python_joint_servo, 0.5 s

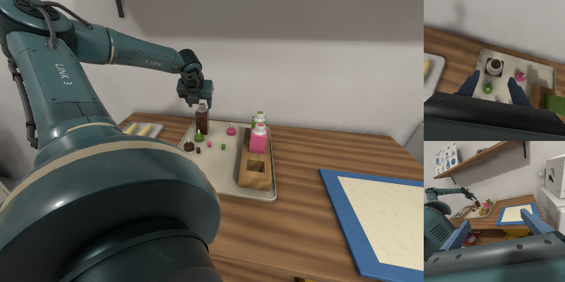R joints 18 38 40 123 -59 91 -19, 337 -281 289, 36 93 -7, 93 -37 -7, 110. L joints 26 122 -45 100 -95 47 56, 349 681 150, 37 48 -80, 79 -62 -1, 62. Torso joints 260. Base. Head 61 34. Camera 72 78 428, 40 73 -56, 88 -48 0
right.servo_j([0.307, 0.659, 0.702, 2.145, -1.023, 1.586, -0.325])
right.gripper.move(0.110)
left.servo_j([0.458, 2.131, -0.782, 1.753, -1.657, 0.813, 0.971])
left.gripper.move(0.062)
torso.move(0.260)
base.move(0.000, 0.000, 0.000)
head.move(1.073, 0.589)

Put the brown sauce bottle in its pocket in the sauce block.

left.servo_j([0.374, 1.958, -0.782, 1.598, -1.758, 0.745, 0.965])
